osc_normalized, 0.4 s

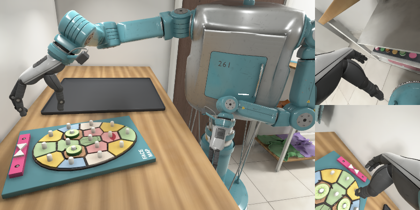R 602 -477 932, 1 -1 -100, 66 -76 1, 69, tips 15 5 124, 24 90 126, 7 90 125. L 267 -21 654, -14 0 -99, -99 0 14, 96, tips 15 12 123, 21 -106 124, 4 -106 125. Base. Camera 975 -53 1181, -87 -26 -42, -31 95 6

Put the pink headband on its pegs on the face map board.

[-0.427, 0.214, 0.147, 0.000, -0.002, -0.006, -1.00, 0.000, -0.056, -0.005, -0.002, 0.060, -0.005, 0.000, 0.059, 0.001, 0.000, 0.000, 0.000, 0.000, 0.000, 0.000, -1.00, 0.000, 0.000, 0.000, 0.000, 0.000, 0.000, 0.000, 0.000, 0.000, 0.000, 0.000, 0.000]
